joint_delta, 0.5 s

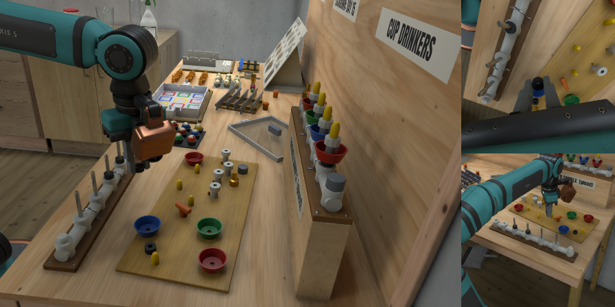R joints 3 -13 110 0 82 47, 527 -25 122, 1 0 -100, 77 64 1, 20. Camera 729 -625 496, -3 88 -48, 100 6 6

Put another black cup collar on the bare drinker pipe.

R527415560498528384496
